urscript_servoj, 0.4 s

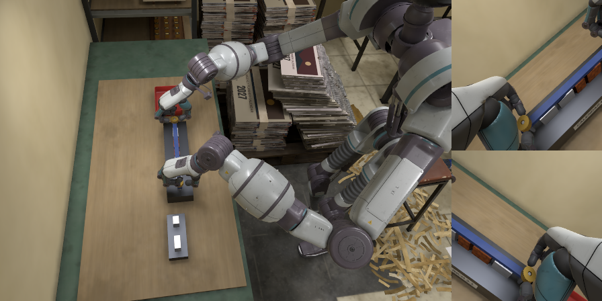R joints 53 30 -38 101 27 -81 36, 761 -139 83, 0 1 -100, 100 6 0, 19, tips 24 30 133, 26 86 135, 9 54 92. L joints 58 36 -45 100 35 -75 30, 764 151 83, 0 2 -100, -97 22 1, 19, tips 24 -30 133, 25 -86 135, 8 -54 92. Torso joints 532. Camera 774 794 1126, -14 -59 -80, -99 16 6
servoj([0.9252, 0.5247, -0.6693, 1.7604, 0.4636, -1.4167, 0.6290]) # right
rq_move(213) # right
set_thumb([0.024, 0.030, 0.133]) # right
set_index([0.026, 0.086, 0.135]) # right
set_middle([0.009, 0.054, 0.092]) # right
servoj([1.0057, 0.6199, -0.7841, 1.7389, 0.6151, -1.3060, 0.5289]) # left
rq_move(213) # left
set_thumb([0.024, -0.030, 0.133]) # left
set_index([0.025, -0.086, 0.135]) # left
set_middle([0.008, -0.054, 0.092]) # left
set_torso([0.532])

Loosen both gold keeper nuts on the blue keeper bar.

servoj([0.9269, 0.3570, -0.6635, 1.7191, 0.0729, -1.7938, 1.1441]) # right
rq_move(228) # right
set_thumb([0.024, 0.034, 0.133]) # right
set_index([0.026, 0.079, 0.135]) # right
servoj([1.1083, 0.6725, -0.8445, 1.5643, 1.1926, -1.1389, -0.2934]) # left
rq_move(229) # left
set_thumb([0.024, -0.035, 0.133]) # left
set_index([0.025, -0.081, 0.135]) # left
